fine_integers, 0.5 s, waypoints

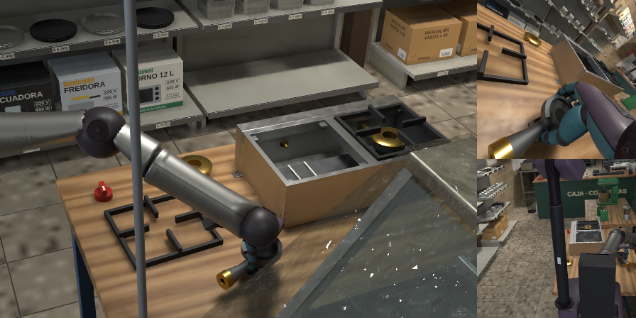R 712 -145 68, 8 16 -98, 43 89 18, 79, tips 17 2 124, 22 94 125, 4 99 125, -13 97 122, -27 92 108. Base. Camera 265 -1275 1126, 27 78 -56, 95 -30 4
71206,-14450,6830,6889,30142,2661,7912,1683,232,12444,2216,9383,12531,352,9905,12505,-1318,9712,12178,-2728,9213,10815,0,0,0

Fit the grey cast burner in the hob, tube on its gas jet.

71159,-14528,19124,6890,30146,2607,6466,1676,5035,11643,1920,6583,12431,474,8124,12406,-1160,8933,12265,-2712,9209,10846,-4,8,-2
